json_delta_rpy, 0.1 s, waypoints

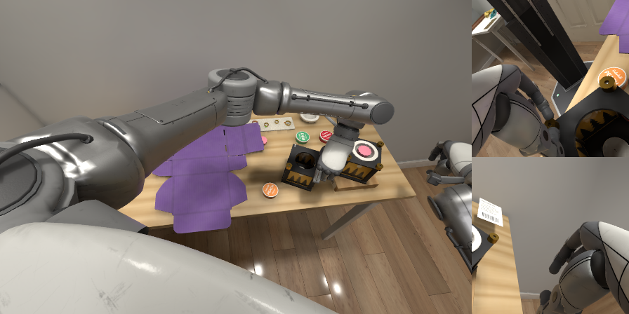R 625 -336 993, 30 -6 -95, 95 0 31, 14, tips 16 29 122, 18 72 124, 7 47 80, -11 43 71. L 533 -73 906, 0 0 -100, 100 -3 0, 4, tips 17 -37 122, 19 -65 124, 7 -48 68, -11 -46 60. Base. Head 24 56. Camera 121 26 1510, 51 23 -83, 40 -92 0

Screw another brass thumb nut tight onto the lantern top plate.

{"right": {"position": {"x": 0.1, "y": 0.6, "z": 0.1}, "thumb": {"thumb_x": 0.3, "thumb_y": 0.3, "thumb_z": 0.2}, "index": {"index_x": 0.0, "index_y": 0.2, "index_z": 0.1}, "middle": {"middle_x": -0.2, "middle_y": 0.2, "middle_z": 0.3}, "ring": {"ring_x": 0.0, "ring_y": -0.2, "ring_z": -0.3}}, "left": {"position": {"x": 0.3, "y": -1.6, "z": -0.2}, "rotation": {"roll": 0.3, "pitch": 0.2, "yaw": 0.4}, "grip": 0.00, "thumb": {"thumb_x": 0.9, "thumb_y": -10.2, "thumb_z": -3.2}, "index": {"index_x": 1.6, "index_y": 10.1, "index_z": -5.1}, "middle": {"middle_x": 0.0, "middle_y": 0.0, "middle_z": -0.1}, "ring": {"ring_x": 0.0, "ring_y": 0.0, "ring_z": 0.3}}, "base": {"forward": 0.0, "left": -0.1, "turn_left": 0.0}, "head": {"pan": -0.1, "tilt": 0.0}}
